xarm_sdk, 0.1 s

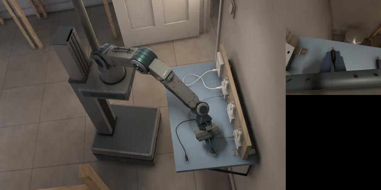R 665 -413 53, 33 -60 -73, -88 -48 0, 11. Camera 632 -1037 1503, -21 52 -83, 97 17 -14
arm.set_servo_cartesian([665.3, -413.0, 53.4, 179.9, -43.5, -61.0])
arm.set_gripper_position(81)

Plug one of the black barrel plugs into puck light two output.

arm.set_servo_cartesian([673.9, -410.6, 65.0, 180.2, -45.3, -52.2])
arm.set_gripper_position(0)
